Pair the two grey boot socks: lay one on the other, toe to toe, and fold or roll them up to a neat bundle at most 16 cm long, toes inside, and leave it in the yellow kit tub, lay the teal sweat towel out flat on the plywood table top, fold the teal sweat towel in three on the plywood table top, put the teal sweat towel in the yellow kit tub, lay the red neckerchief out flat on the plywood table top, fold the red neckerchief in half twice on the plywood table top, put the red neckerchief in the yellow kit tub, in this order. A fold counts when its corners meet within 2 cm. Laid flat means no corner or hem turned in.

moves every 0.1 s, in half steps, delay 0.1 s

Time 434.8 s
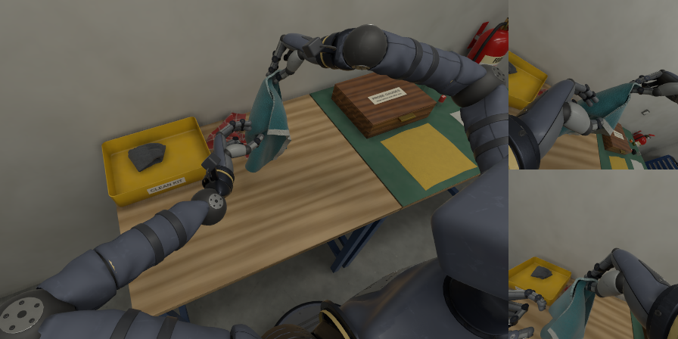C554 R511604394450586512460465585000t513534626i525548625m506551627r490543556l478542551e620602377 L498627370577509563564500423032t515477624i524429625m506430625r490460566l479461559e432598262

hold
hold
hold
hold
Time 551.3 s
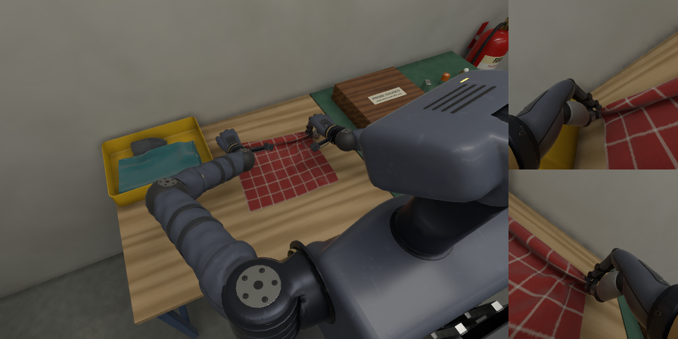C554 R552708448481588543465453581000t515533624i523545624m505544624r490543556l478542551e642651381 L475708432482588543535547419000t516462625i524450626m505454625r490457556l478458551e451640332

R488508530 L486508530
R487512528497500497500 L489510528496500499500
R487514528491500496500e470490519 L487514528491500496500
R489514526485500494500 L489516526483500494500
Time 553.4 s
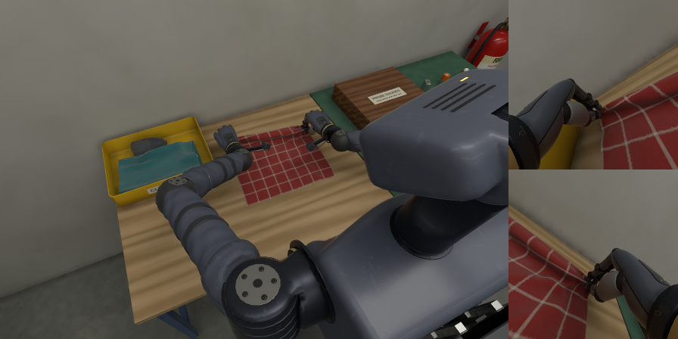C554 R550710453478583551467444576000t515533624i523545624m505544624r490543556l478542551e639656380 L473710437478583551533556424000t516462625i524450626m505454625r490457556l478458551e455644333

R506520485498500500500 L506520485499500498500
R502512490496500499500 L504512491
R501506496 L501506496498500500500
hold
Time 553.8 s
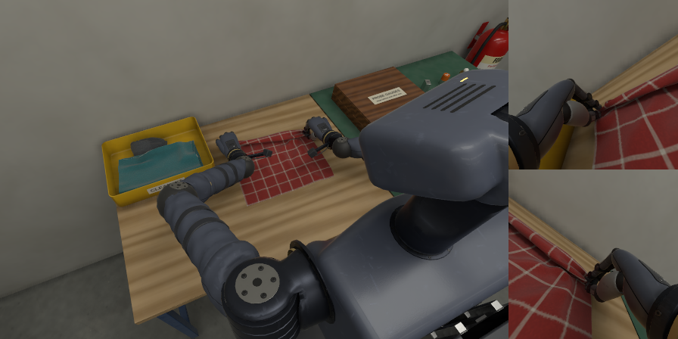C554 R551714450478584550467445577000t515533624i523545624m505544624r490543556l478542551e639657379 L474714434479584551533555423000t516462625i524450626m505454625r490457556l478458551e455646332

hold
hold
hold
R499500506487500495500e494480517 L500496502496500499500
R497500512476500490500 L499494506491500496500
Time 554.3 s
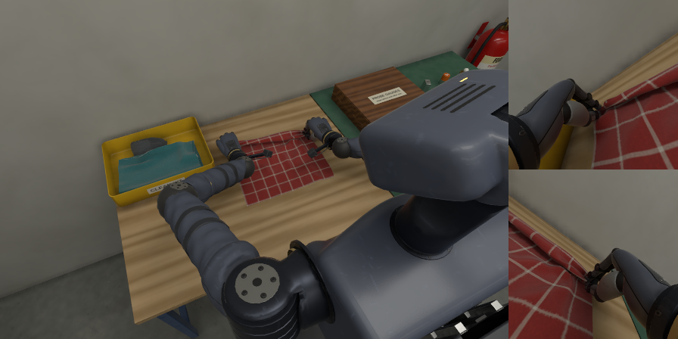C554 R551714450479585549467447578000t515533624i523545624m505544624r490543556l478542551e639656380 L474714434478584550533554423000t516462625i524450626m505454625r490457556l478458551e455645333

R495502513470500486500 L496492507489500495500
R493502511469500486500 L497492505491500496500
R495502513469500486500 L497490505491500496500
R495502513469500486500 L497492505491500496500
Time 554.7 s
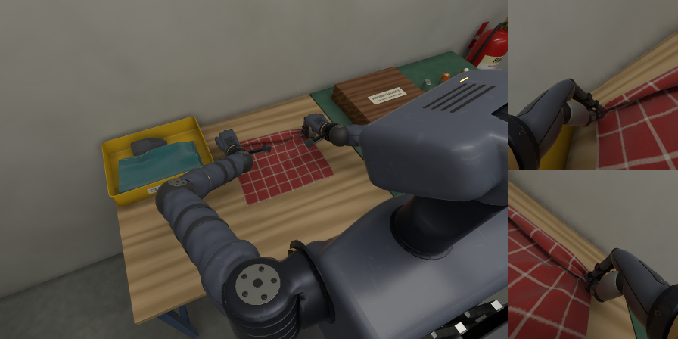C554 R550715452487595530463468587000t515533624i523545624m505544624r490543556l478542551e634648387 L474712435481588544535548419000t516462625i524450626m505454625r490457556l478458551e454642334

R495504513470500486500 L497492505490500498500
R495506513470500488500e462462529 L499494506490500498500
R495506513468500488500e456464528 L499496506491500496500
R495508513470500488500t501511497i499496498 L499500506491500496500
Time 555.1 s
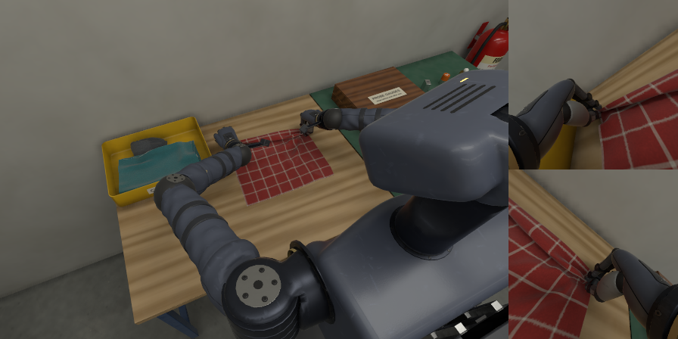C554 R549715454497600508460491591000t515533624i523545624m505544624r490543556l478542551e626640393 L473711436484591538536541416000t516462625i524450626m505454625r490457556l478458551e454639335

R493506513479500493500t501503499i501506502m501507501r500499502l500499501 L496500509493500496500
R495504511489500495500t500488501i503524504m502525503r500499503l501497503 L495500513494500499500
R498504510495502497500t500477501i501537502m501535502r500498508l501498507 L495500513494500499500
R498504510495502497500t499476500i502535500m500535500r500499505l501499506 L495500513494500499500
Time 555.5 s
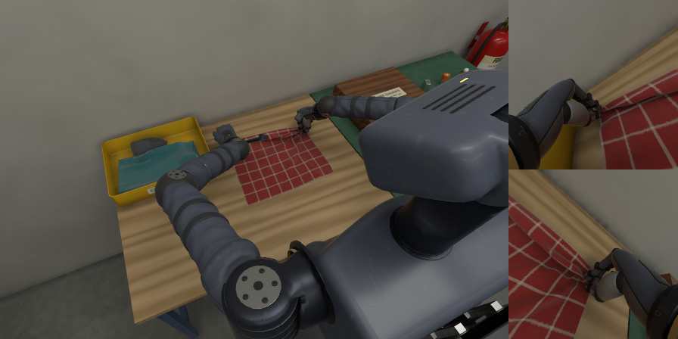C554 R548715456502600495460506592014t516527624i524555626m506558625r490541559l478540553e620639395 L472711438486593533537536414000t516462625i524450626m505454625r490457556l478458551e456638337

R497506512494500499500t500486500i498525498m499527498 L495502513495500497500
R495508511494500499500i497521497m499518498r500500502l500500502 L494502515495500497500
R495508511495500497500i497516497m500512499 L494502515496500499500
R498506510495500497500r500500502 L495502513496500499500e514492512
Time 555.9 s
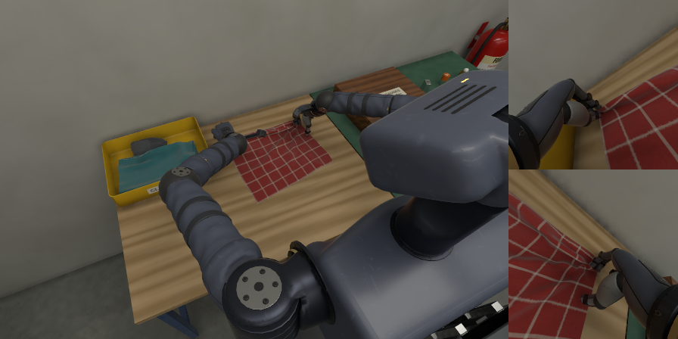C554 R547715458503600492460509591066t515508625i523589624m505590623r490540564l478539559e617638396 L471711440488595529538532413000t516462625i524450626m505454625r490457556l478458551e458638338

R499506510492500498500i499504499m501503501r500500502 L495506513494500499500
R499506510492500498500i501495502m501501502 L494508515494500499500
R499506510i502492503m500500503 L495512513494500499500
R498506510i502491503m500500503 L495512513497500497500
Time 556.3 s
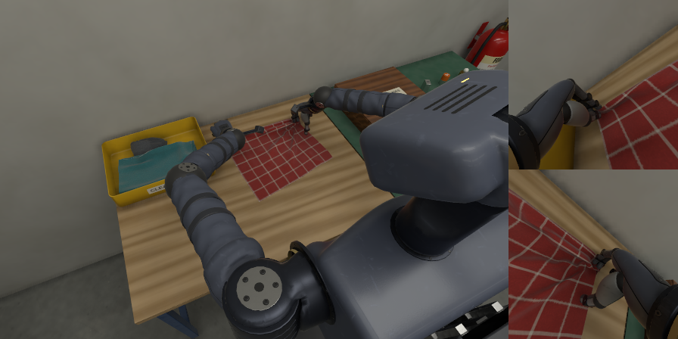C554 R547715460505599488460513591068t515508625i522592624m507589623r490540566l478539559e613638396 L470712443489596526538528412000t516462625i524450626m505454625r490457556l478458551e462637341

R498508510i501493502m500501502 L496510509497500497500
R499508510i501495501m500502502 L499510506494500499500
R500508508m500502501 L499510504494500499500
R500508508 L499512504496500499500
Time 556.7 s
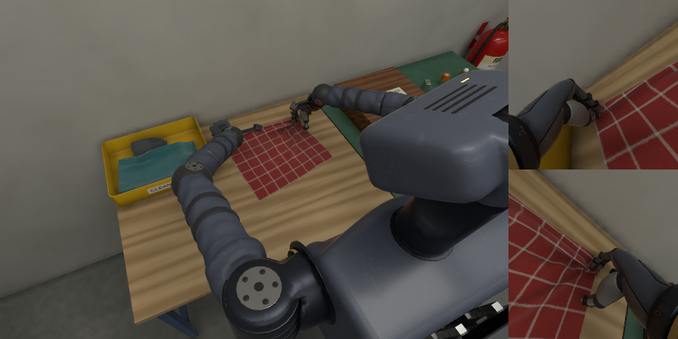C554 R546714463505599488460513591061t515508625i524584626m506586625r490540566l478539559e611638396 L470714444490597522538524411000t516462625i524450626m505454625r490457556l478458551e464638342

R498508510m500503501 L499508506t500490496i499502499m501499499r500501502l500501501
R497506512i500501499 L496508507498500500500t500504499i500489501m501486501r500502506l501502505
R497506512 L493508511t499515500i501481501m501478501l501503506
R498506510i499502499 L493504511t499518500i500481499m500481500l501501506
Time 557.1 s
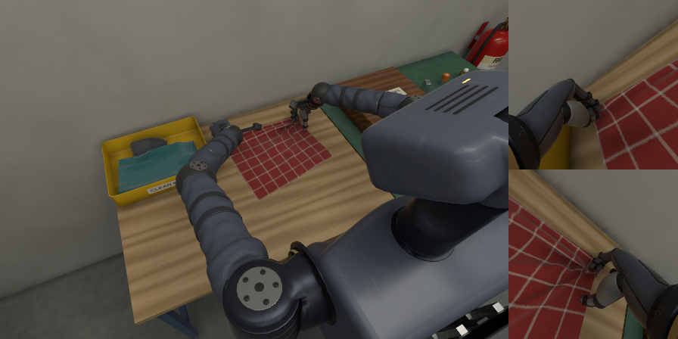C554 R545714465505599488460513591061t515508625i524583626m506585625r490540566l478539559e608639396 L469715445491597521538523410002t516462624i524444626m506445625r490459560l479460554e466639343

R498504510 L496502507t499519500i499488499m500487500r500500502l500500504
R498504510m500504501 L496504507t499516500r500500502
R500504508 L496506507t499513500m500498500r500500502
L496506507t499510500r500500502
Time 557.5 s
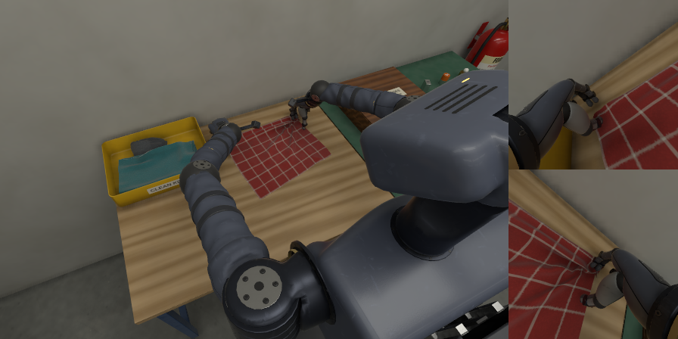C554 R545714467505599487460514591061t515509625i523585625m506585626r490540566l478539559e606639396 L468714447491597521538523410034t515477623i524429625m506428625r490459563l478461559e468639343

R501506502 L496506507r500500502
R501506504 L494506509t499507501r500500502
Rm499503500 L494506509t499505501
R500504502 L494504507t499502501
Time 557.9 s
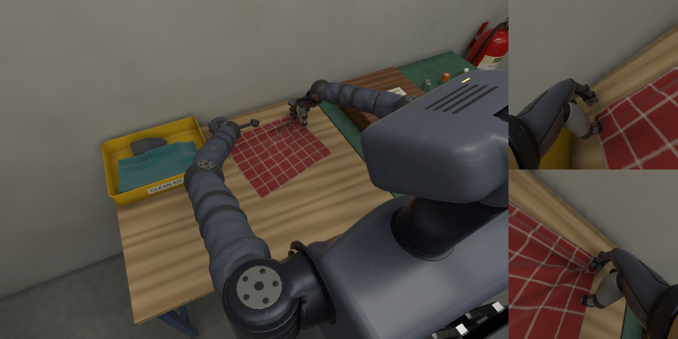C554 R545714467505599488460513591062t515509625i523585625m507586626r490540566l478539559e605639396 L467714449491597521538522410040t515484623i524429625m506429625r490460566l478461559e470640344

R500494502m500502500 L495496505t499499501
R500478500m500501500 L496482501t499497501
R503456497m500499500 L499458498t499496501
R506440491m500498500 L503438488500500500500t500502500i500494500m500493500e455450491
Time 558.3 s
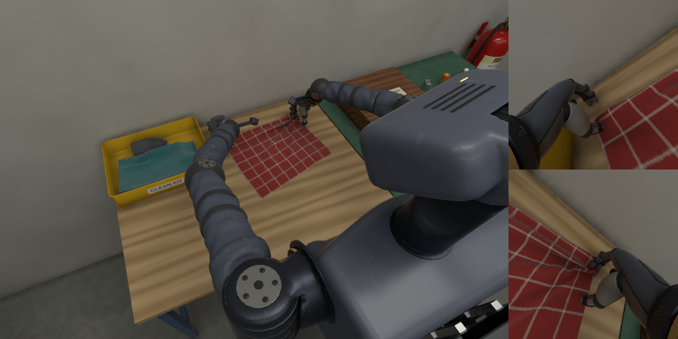C554 R545711468505599487460514591063t515509625i523585625m506588626r490540566l478539559e608637397 L467712449491597520538522410039t514483625i524428625m506429625r490459566l478461559e467637344

R516438479504498501500m500498500e550462505 L506436468498502500500t501510500i500486500m500486500e440442483
R523446467506496501500 L509446447494506499500e429442470
R535458453505492503500 L515458425493508496500
R541468442505490503500 L517466409491508496500
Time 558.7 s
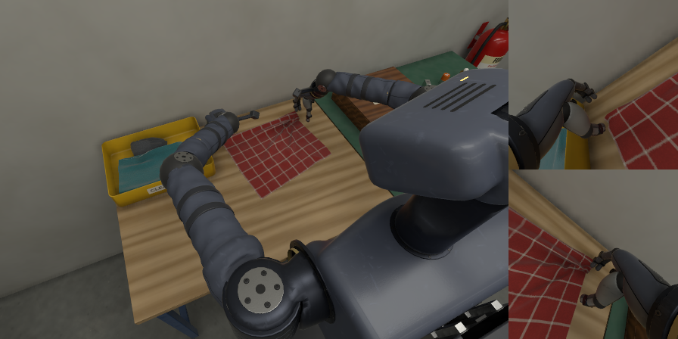C554 R549699462505599491458511590062t515509625i523585625m506586626r490540566l478539559e622630397 L468699441492598519536520409060t515491625i524416626m506416625r490459566l478461559e453625338

R547470438507490504500 L519470400488508497500
R547470438507490506500 L519470400488510497500e439460447
R546472440507490506500 L519472400487510495500e445458447
R546474440507490504500e575484463 L519472400487510495500e453462451
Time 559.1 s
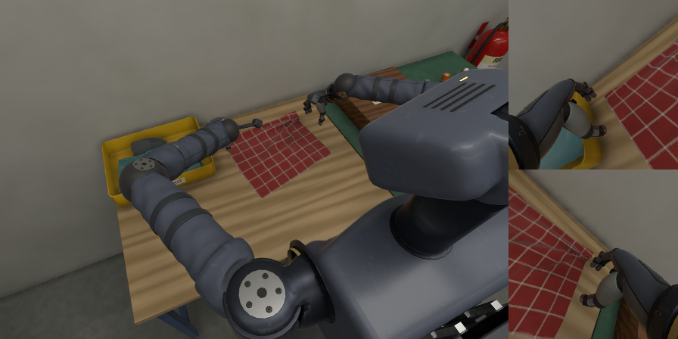C554 R559693450502600497452504587062t515509625i523585625m506586626r490540566l478539559e641628390 L473693420495599513531514406062t515492625i524415625m506415625r490459566l478461559e439617326

R544474441507490504500e570478462 L520474404488510497500e457468450
R540476446505492503500 L516476411490508498500
R531482458503494503500 L513482433490506498500
R519488474503496503500 L509486457492504498500
